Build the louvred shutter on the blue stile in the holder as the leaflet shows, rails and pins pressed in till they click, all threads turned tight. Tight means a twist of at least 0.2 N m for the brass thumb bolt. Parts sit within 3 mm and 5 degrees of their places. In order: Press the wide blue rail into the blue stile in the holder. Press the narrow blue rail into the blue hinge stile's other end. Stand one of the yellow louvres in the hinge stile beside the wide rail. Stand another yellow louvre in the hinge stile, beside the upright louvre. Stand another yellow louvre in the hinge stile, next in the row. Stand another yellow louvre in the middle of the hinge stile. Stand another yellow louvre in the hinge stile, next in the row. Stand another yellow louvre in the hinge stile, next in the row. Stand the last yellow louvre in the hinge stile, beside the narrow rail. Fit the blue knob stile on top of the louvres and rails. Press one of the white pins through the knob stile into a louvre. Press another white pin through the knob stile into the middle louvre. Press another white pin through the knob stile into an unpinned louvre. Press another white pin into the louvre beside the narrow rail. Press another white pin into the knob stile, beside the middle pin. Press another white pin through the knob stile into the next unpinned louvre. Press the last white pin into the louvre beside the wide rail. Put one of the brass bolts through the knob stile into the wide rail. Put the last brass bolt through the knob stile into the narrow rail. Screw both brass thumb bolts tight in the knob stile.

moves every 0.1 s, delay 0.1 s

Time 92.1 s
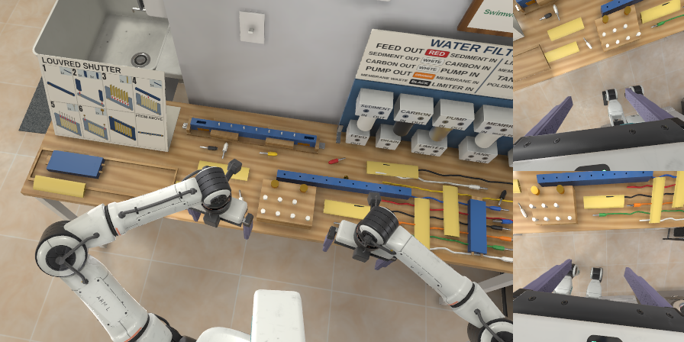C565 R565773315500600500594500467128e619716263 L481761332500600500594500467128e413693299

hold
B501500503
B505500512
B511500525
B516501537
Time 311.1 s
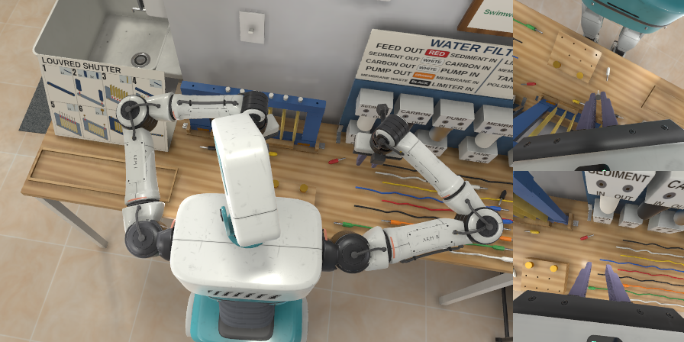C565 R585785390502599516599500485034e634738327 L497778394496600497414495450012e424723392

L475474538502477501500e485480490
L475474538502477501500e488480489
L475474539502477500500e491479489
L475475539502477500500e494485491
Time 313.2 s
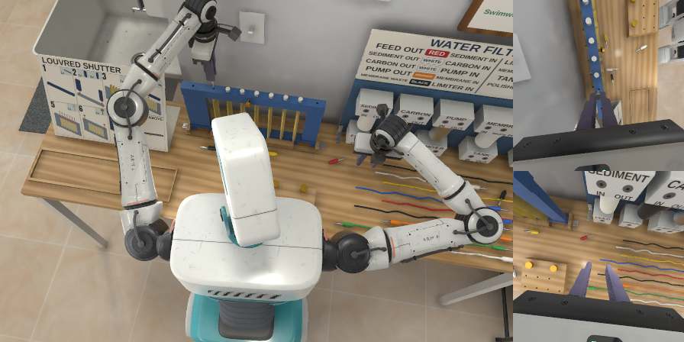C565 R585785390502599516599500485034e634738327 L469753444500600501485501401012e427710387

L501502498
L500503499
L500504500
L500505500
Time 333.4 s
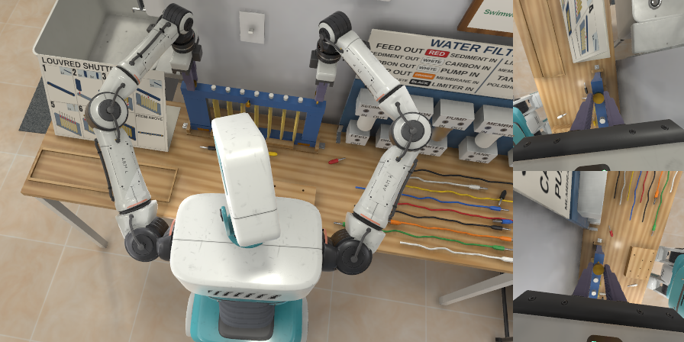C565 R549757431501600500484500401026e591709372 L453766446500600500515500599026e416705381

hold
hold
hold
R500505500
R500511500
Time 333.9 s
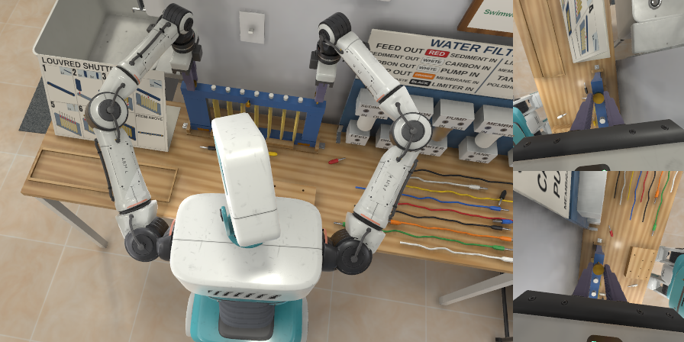C565 R549758431501600500484500401026e591710372 L453766446500600500515500599026e416705381

R500514500
R500514500
R500512500
R500510500
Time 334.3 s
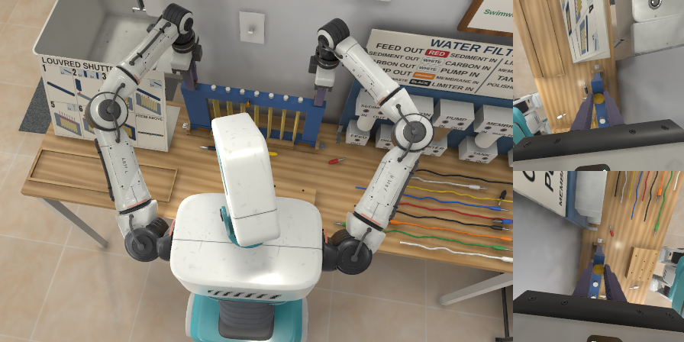C565 R549764431501600500484500401026e593712373 L453766446500600500515500599026e416705381

R500507500
R500504500
hold
hold
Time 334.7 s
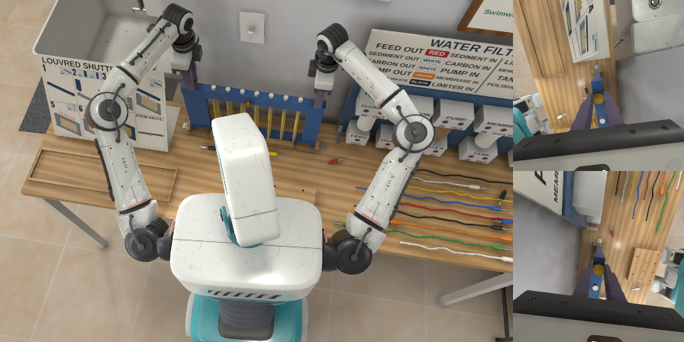C565 R549766431501600500484500401026e594713373 L453766446500600500516500599026e416705381

R500501500500505501500 L500501500500523500500
R499501500500511501500 L500501500500547500500e497504502
R499501501500514500500 L500501500500555500500
R499501501500513500500 L501501500500555500500
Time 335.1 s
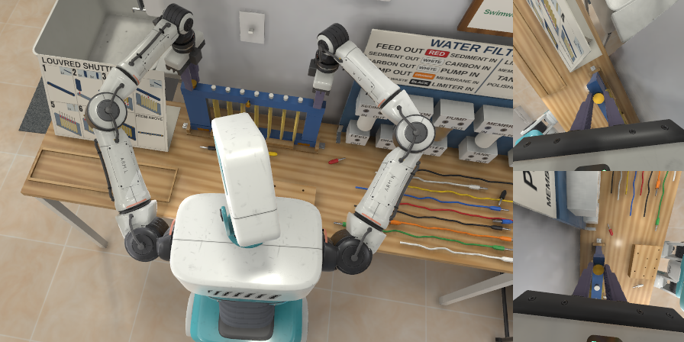C565 R549766431501600500472500404026e594712373 L453766446500600500565500576026e415707382

R499501501500513500500 L501501500500556500500e497506502
R499501501500514500500 L500501500500556500500
R499501501501514500500 L500501500500556500500
R499501501501513500500 L500501500500553500500e498505502
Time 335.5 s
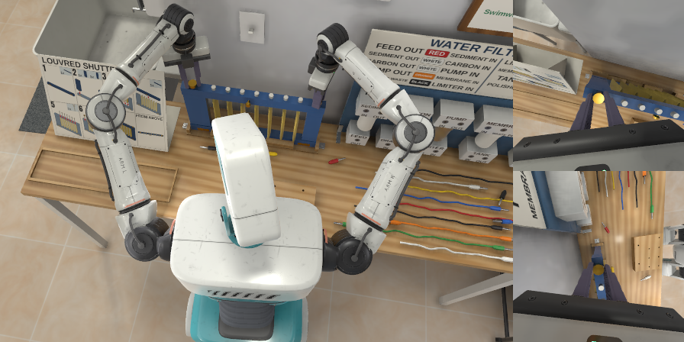C565 R549766431501600500453501412026e594712372 L453766447500600501600500503026e414710383

R499501501500509501500 L500501500500540500500
R499501501500506501500 L500501500500526500500
R499501501501505500500 L500501500499520500500
R499501501501504500500 L500501500499518500500
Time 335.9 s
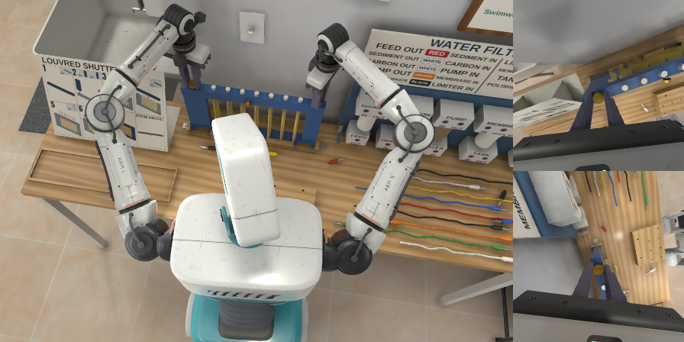C565 R549766431501600500443501418026e594712372 L453766447500600501590500457026e414711384

R499501501500504500500e500496497 L500501500500518500500
R499501501500505500500 L499501500500521500500
R499501501501508500500 L499501500500534500500e499502501
R499501501501512500500 L500501500500547500500
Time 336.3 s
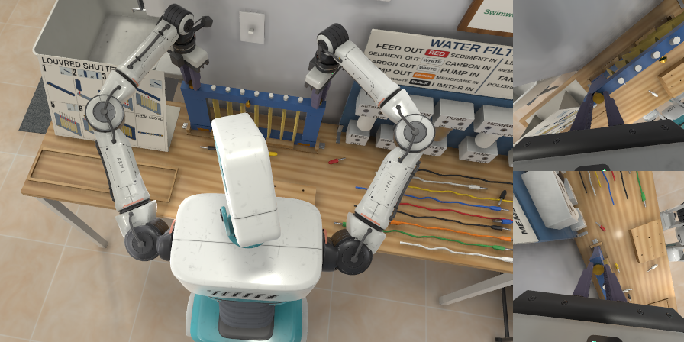C565 R549766431500600500436501423026e593710372 L453766447500600501568501427026e413712384

R499501501500513500500 L500501500500554500500
R499501502500513500500 L500501500499556500500e499504501
R499501501501513500500 L499501500499556500500
R499501501501513500500 L499501500500553500500
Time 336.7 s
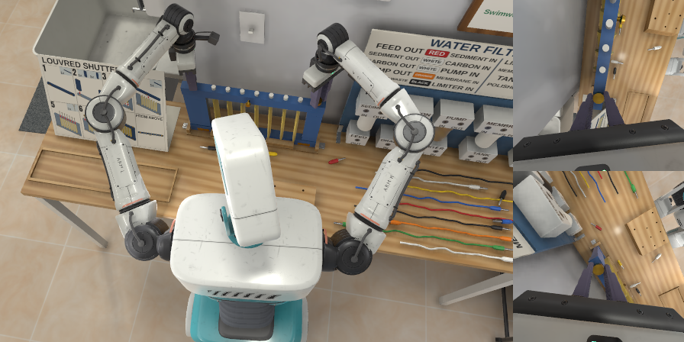C565 R549766431500600500422500437026e593710371 L453766447500600501492501400026e413715385

R499501501501510500500 L499501500500540500500
R499501501501507500500 L499501500500526501500e501500501
R499501501501505500500 L500501500500519501500
R499501501500504500500 L500501500500518500500
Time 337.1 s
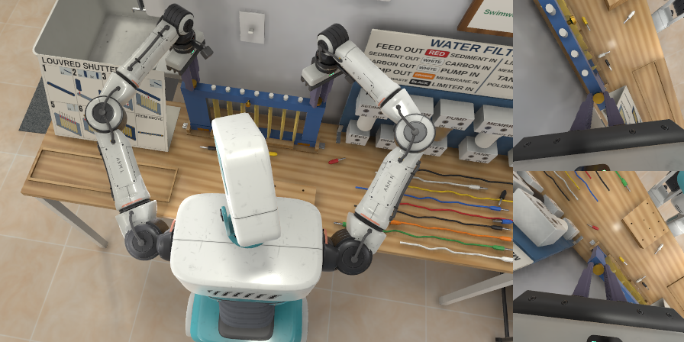C565 R549766431500600501415501447026e593709371 L453766447500600501448501415026e412716385

R499501501500504500500 L500501501500518500500
R499501501500504500500 L500501500500517500500
L500501500500511500500
R499501501501501500500
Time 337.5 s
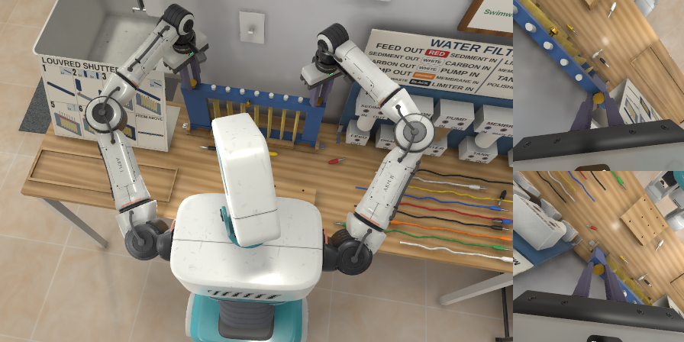C565 R549766431500600500413500451026e593709371 L453766447500600501430501429026e412717386

hold
hold
R500500500500500500500
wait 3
R499500501500499500510 L499501500500499500510
R499501501500494500500 L499501500500495500500
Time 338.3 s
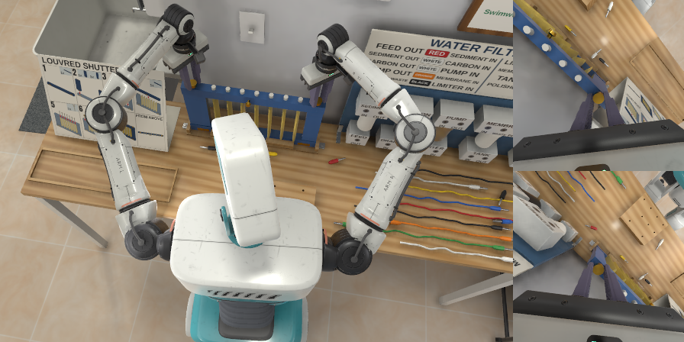C565 R549766431500600501413500451026e593709371 L453766447500600501429501429026e412717386

R499501501500477500500 L500501500500478500500
R499501501500458500500 L500501500500461500500
R499502500500448500500 L500501501500453500500e502496499
R501501500500446499500 L500500501500451500500
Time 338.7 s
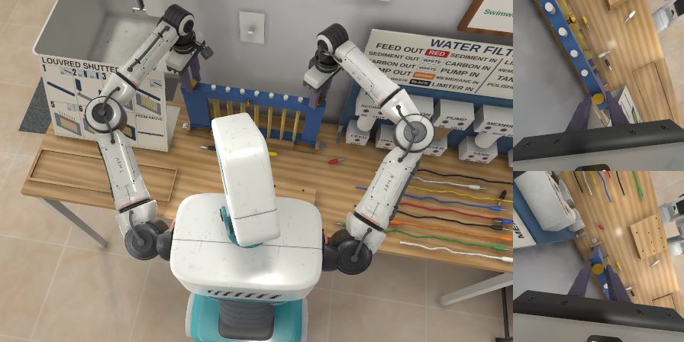C565 R548767432500600501459500409036e594712372 L453767447500600501480500402036e412716386

R501500500500446499500 L500500500500451500500
R500500500500446500500e502504501 L500500500500451499500e500495498
R500501500500446500500 L500500500500450499500
R500500500500446499500 L500500500500450500500
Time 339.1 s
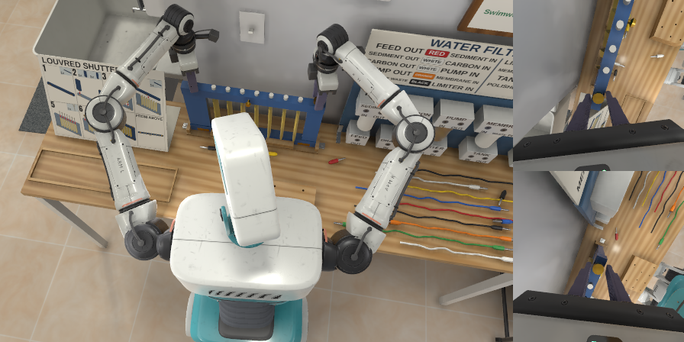C565 R549767432500600501529501404036e595714373 L453767447500600501544500410036e412714385

R500501500500446499500 L500501500500451500500e502495498
R500501500500446499500 L500501500500451500500
R500501500500446500500 L500500499500450500500
R500501500500446500500 L500500500500450500500e502494498
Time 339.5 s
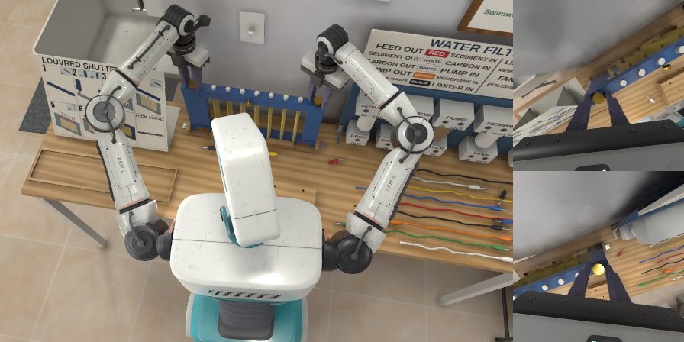C565 R549767432500600501589501455036e595718374 L453767447500600500593501464036e413713384

R500501500500446499500 L500501500500451499500
R500500500500450499500e499501501 L500500500500454499500
R500500500500468499500 L500500500500471500500
L500500500500490500500
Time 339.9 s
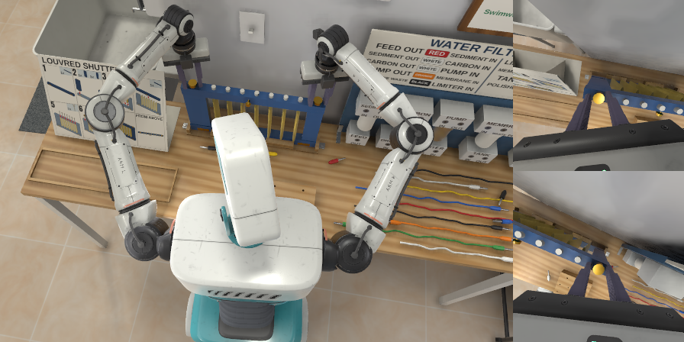C565 R549767432500600501598500521036e595719375 L453767447500600500597500525036e414711383

hold
L500500500500500500500
hold
hold
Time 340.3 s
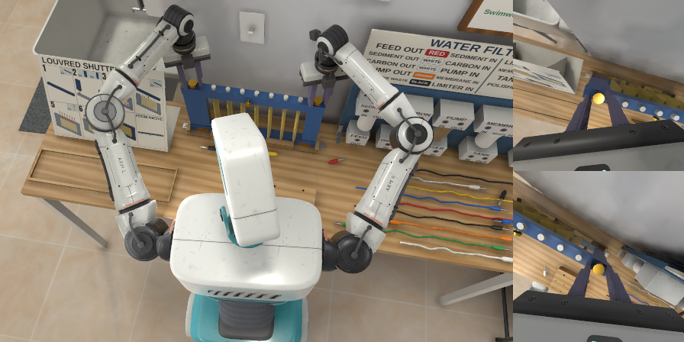C565 R549767432500600501598500522036e595719375 L453767447500600500596500526036e414711383

R500500500500501500476 L500500500500501500476
R499500500500505500500 L499500500500505500500
R499500500500523500500 L500500500500521500500
R500500500500542501500 L500501500500538500500e499502501
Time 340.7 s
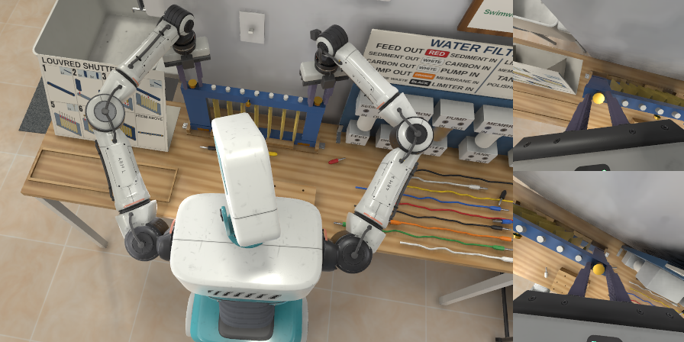C565 R549767432500600501600499507036e595718375 L453767447500600500599500512027e413711384

R500500500500551501500 L500501500500547500500
R500500500500553501500 L500500500500549500500
R500500500500554501500 L500501500500550500500e499504502
R500500500500554501500 L500501500500550501500
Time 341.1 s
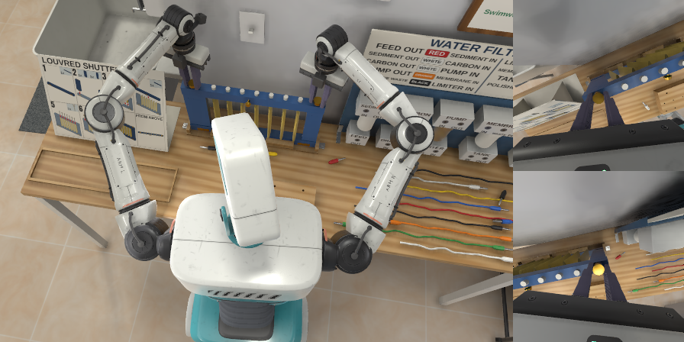C565 R549767432500600501575500434025e595717374 L453767447500600500583500444025e413713384

R500500500500554501500e499492497 L500500500500550501500
R500500500500554501500 L501500501500549500500
R500500500500554501500 L501501500500549500500e499503501
R500500500501555501500 L501501500500550500500
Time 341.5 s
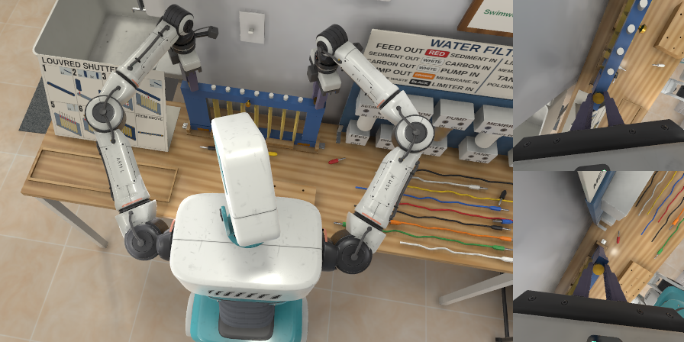C565 R549767432500600500504500400025e594714373 L453767447500600500523500403025e412715385

R500500500501555501500 L501501500500550500500
R500500500500554501500 L501501500500550500500
R500500500500554500500e498491496 L501501500500550500500e500503501
R500500500500550500500 L501501500500546500500
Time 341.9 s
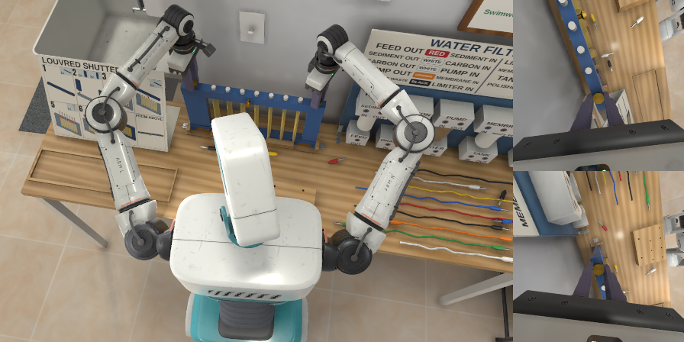C565 R549767432500600501430500429025e593711372 L453767447500600500450500414025e412717386

R500500500500531500500 L501500500500529500500
R500500500500511500500
hold
L501500500500500500500
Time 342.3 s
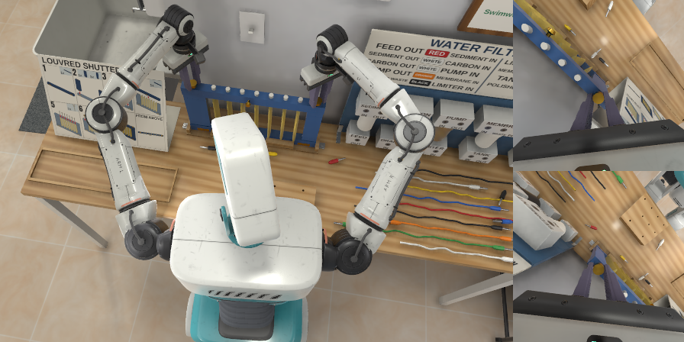C565 R549767432500600501413500451025e593710372 L453767447500600501429500429025e412718386

R500500500500500500511 L501500500500500500511
R500500500500499500500 L501500500500499500500
R500500500500495500500 L501500500500495500500
R500500500500477500500 L501500500500479500500
R500500500500458500500 L499500500500462500500e500495498
R501501500500449499500 L499500500500453500500
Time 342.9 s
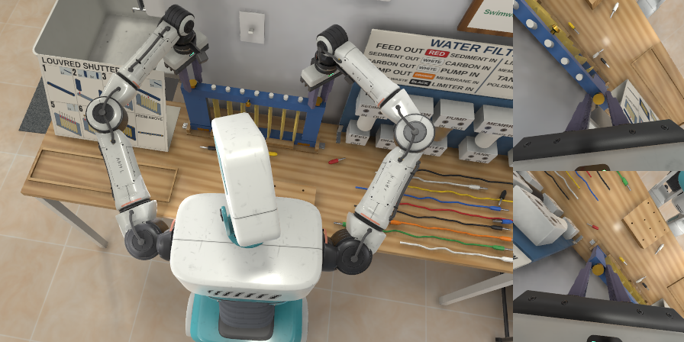C565 R548767432500600501427500432036e594711372 L453767447500600500446500416036e412717386

R501500500500447499500 L500500499500451500500
R500500500500446500500e502505501 L500500500500450500500e501495497
R500500500500446500500 L499500500500450499500
R500500500500446499500 L500500500500450499500
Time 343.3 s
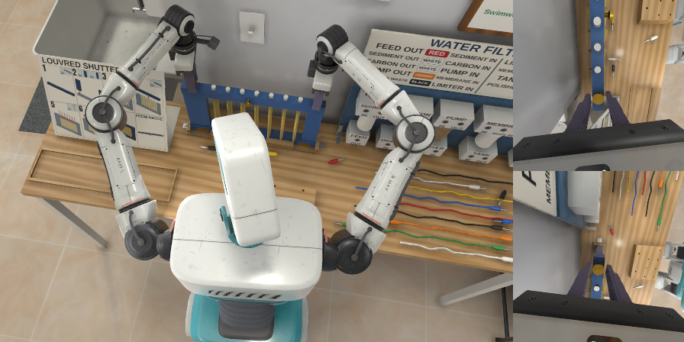C565 R549767432500600501498501400036e595714373 L453767447500600500517501402036e412715385

R500500500500446499500 L500500500500451500500e502495498
R500500500500446500500 L500500500500451500500
R500500500500446499500 L500499500500450500500
R499500500500445499500e499503502 L500500500500450500500e502494498
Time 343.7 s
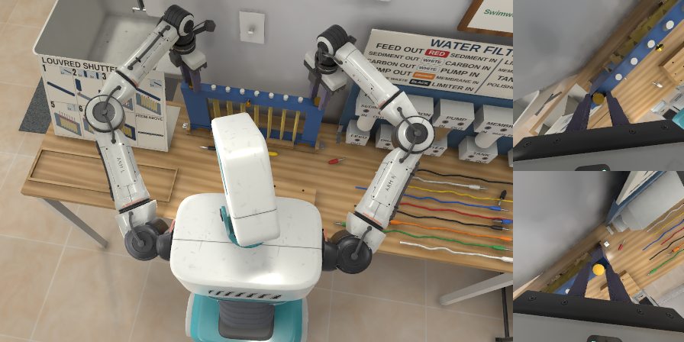C565 R549767432500600501571501430036e595717374 L453767447500600501580500439036e413713384

R499500500500445499500 L500500500500451500500
R501500500500446499500 L500500499500451499500
R501501500499450499500 L500500500500454499500e501495498
R500500500499469500500 L500500501500471500500
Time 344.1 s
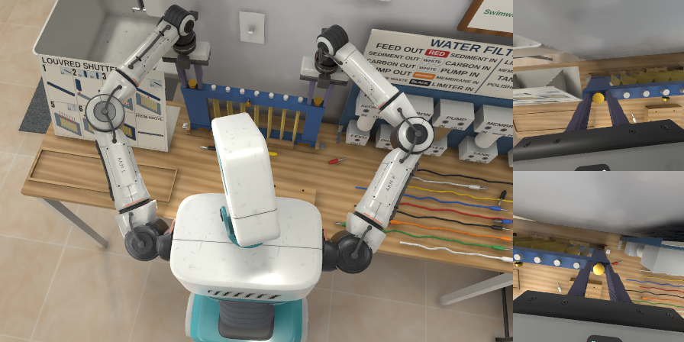C565 R549767432500600501599500512036e595719375 L453767447500600500599500517036e413711383

R499500500500489500500 L501499500500490500500
R500500500
L499500500500500500500
R500500500500500500476 L499501500500500500476
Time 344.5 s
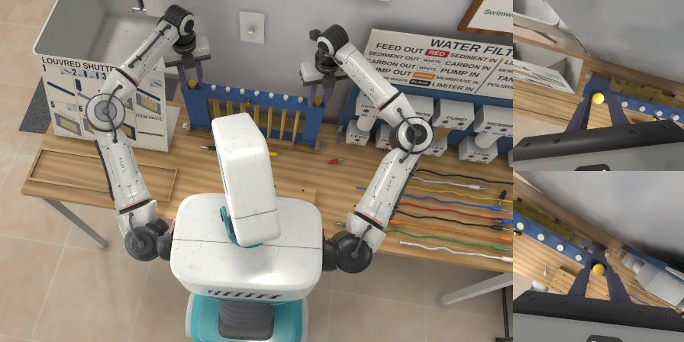C565 R549767432500600501598500522036e595719375 L453767447500600501597500526036e414710383

R500500500500501500500 L500501500500501500500
R500500500500506500500 L500500500500505500500
R500500500500523500500 L500500500500521500500
R500500500500541500500 L500500500500538500500
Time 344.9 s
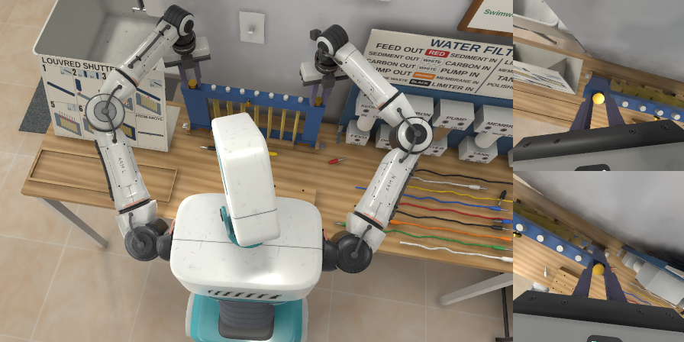C565 R549767432500600501600500507026e595719375 L453767447500600501599500512025e413711384

R500500500500551500500e500493497 L500500500500547500500e500504502
R500500500500554501500 L500500500500549500500
R500500500500554501500 L500500500500550501500
R500500500500554501500 L500500500500550501500e500503502
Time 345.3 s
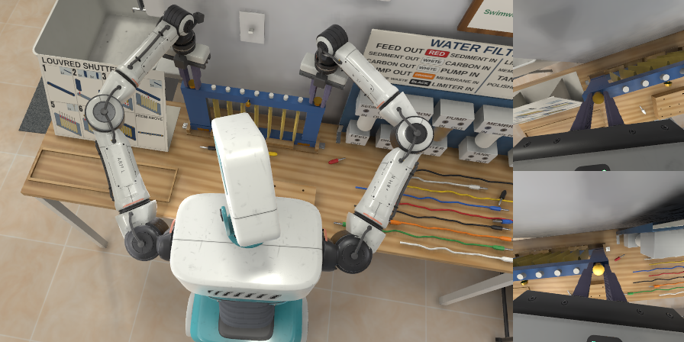C565 R549767432500600501582500442026e595717374 L453767447500600500588500452025e413714385

R500500500501555501500 L500500500500550500500
R500500500501555501500 L500500500500549500500
R500500500501554501500e500492496 L500500500500549501500e500503501
R500500500501554501500 L500500500500550500500
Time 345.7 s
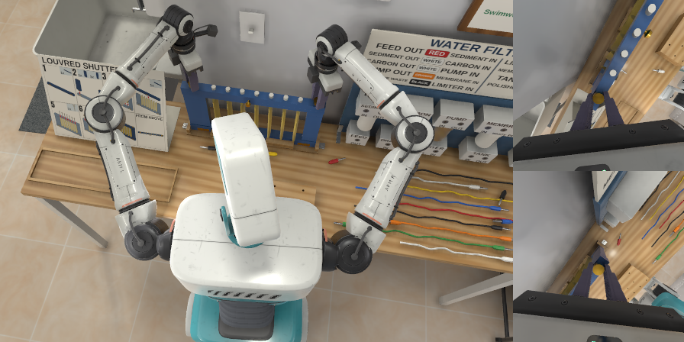C565 R549767432500600500504500400026e594714373 L453767447500600500522500403025e412715385

R500500500501554501500 L500500500500550500500
R500500500501554501500 L501500500500550500500e500503501
R500500500501554501500 L501500500500549500500
R500500500500550500500e497491496 L500500500500546500500
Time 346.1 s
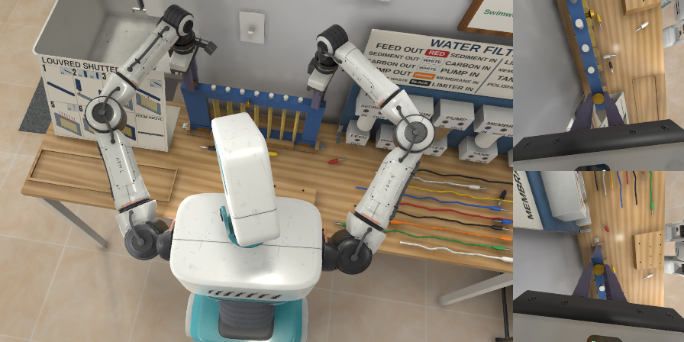C565 R549767431500600501437500422026e594712372 L453767447500600500458500409025e412717386

R500500500500532500500 L500500500500529500500
L500500500500511500500
hold
R500500500500500500500
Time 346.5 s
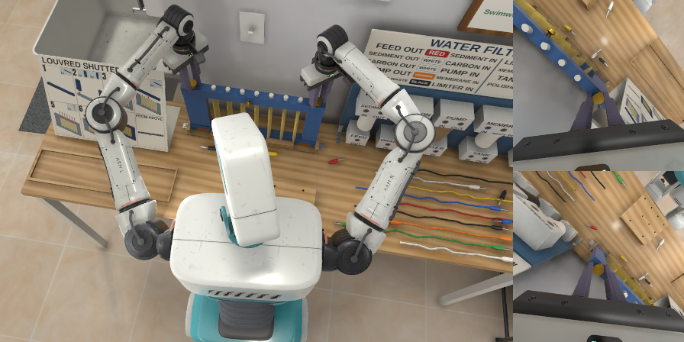C565 R549767432500600501413500451026e593710371 L453767447500600500429500430025e412718386

R500500500500500500510 L500500500500499500511
R500500500500499500500 L500500500500498500500
R500500500500494500500 L500500500500495500500
R500500500500477500500 L500500500500479500500
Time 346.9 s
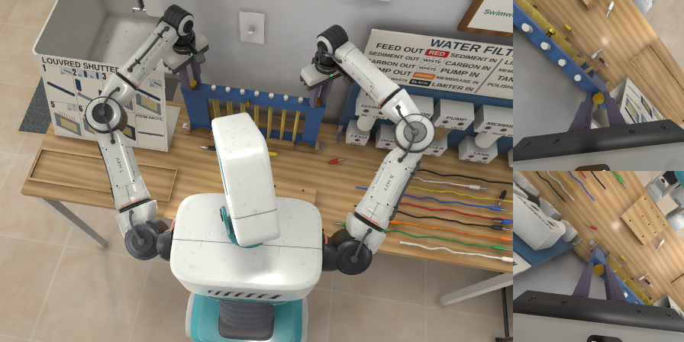C565 R549767432500600501414500448026e593710371 L453767447500600500432500427036e412718386

R500500500500458500500 L500500500500462500500e501495498
R500500500500449499500 L501500500500453500500
R500500500500447499500 L500499500500451500500
R500500500500446500500 L500500500500451500500e501495498
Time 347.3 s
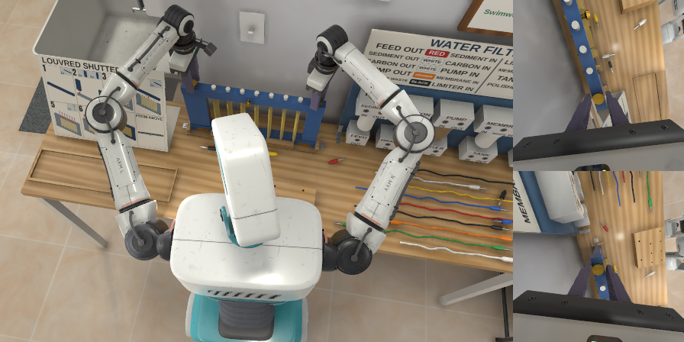C565 R548767432500600501468501405036e594713373 L453767447500600500489500401036e412716386

R500500500500446500500 L500500500500450500500
R501500500500446499500 L500500500500450500500
R500500500500446499500e500503502 L500500500500451500500e501495498
R500500500500446499500 L500500500500451500500
